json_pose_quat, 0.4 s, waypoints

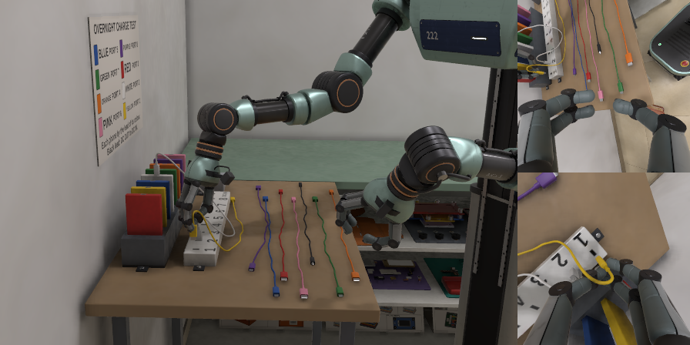R 668 -173 949, 31 13 -94, 84 43 34, 0, tips 0 -5 143, 12 11 146, -12 -2 144. L 446 123 995, 14 -61 -78, -61 57 -55, 22, tips 0 20 129, 12 -19 130, -12 -19 131. Base. Camera 1047 945 1398, -42 -87 -27, -90 43 1
{"right": {"position": [0.668, -0.173, 0.949], "rotation": [0.102, 0.517, 0.838, 0.139], "gripper": 0.000, "thumb": [0.000, -0.005, 0.143], "index": [0.012, 0.011, 0.146], "middle": [-0.012, -0.002, 0.144]}, "left": {"position": [0.446, 0.123, 0.995], "rotation": [0.044, 0.330, -0.884, 0.327], "gripper": 0.022, "thumb": [0.000, 0.020, 0.129], "index": [0.012, -0.019, 0.130], "middle": [-0.012, -0.019, 0.131]}, "base": [0.000, 0.000, 0.000]}

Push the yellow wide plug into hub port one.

{"right": {"position": [0.667, -0.173, 0.948], "rotation": [0.103, 0.517, 0.838, 0.139], "thumb": [0.000, 0.022, 0.126], "index": [0.012, -0.014, 0.133], "middle": [-0.012, -0.019, 0.133]}, "left": {"position": [0.445, 0.123, 0.996]}}
